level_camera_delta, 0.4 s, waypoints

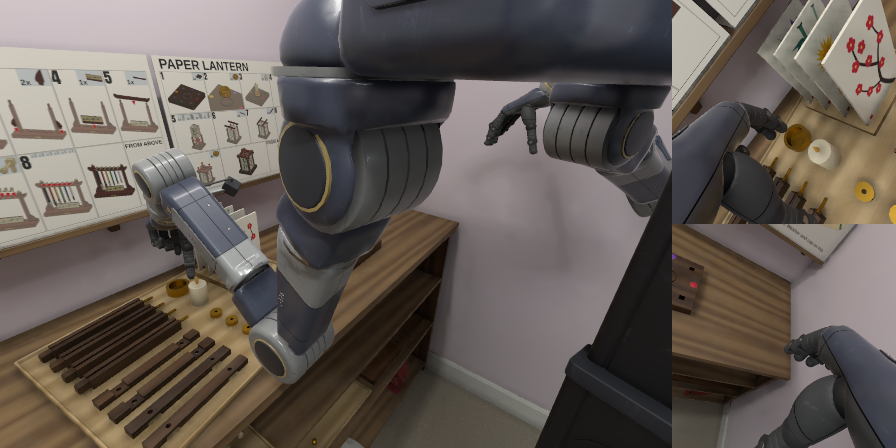R 439 152 837, 0 100 0, -54 0 84, 96, tips 15 -12 123, 21 106 124, 4 106 125, -13 107 122, -28 104 102. L -294 354 583, 0 100 -1, 51 0 -86, 90, tips 15 5 124, 24 -100 126, 6 -101 126, -10 -40 67, -22 -39 61. Base. Camera 498, 1 41 91, 100 -3 0

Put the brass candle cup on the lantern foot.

R500501500500500500500 L480540530500500500462t500479500i500518500m500519500r500500500l500500499 B500500500
